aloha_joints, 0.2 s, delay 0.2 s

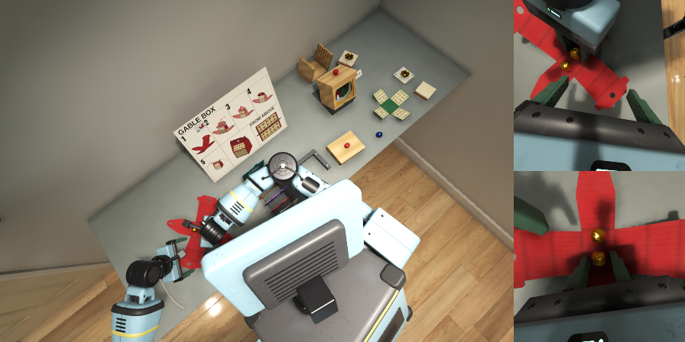R joints 127 2 -98 89 74 -69 55, 526 117 818, 32 22 -92, 59 -81 1, 38. L joints 133 53 -93 105 111 -80 -73, 500 211 887, -7 -32 -95, -83 54 -12, 106. Torso joints 302. Base. Camera 290 -23 1807, 23 -19 -95, -76 -65 -6
[2.313, 0.928, -1.624, 1.836, 1.933, -1.403, -1.277, 0.97, 2.213, 0.030, -1.708, 1.555, 1.294, -1.199, 0.967, 0.34, 0.302, 0.000, 0.000, 0.000]

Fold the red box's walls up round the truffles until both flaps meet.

[2.316, 0.850, -1.621, 1.788, 1.893, -1.542, -1.673, 0.99, 2.249, 0.047, -1.668, 1.590, 1.322, -1.236, 0.983, 0.42, 0.302, 0.000, 0.000, -0.001]
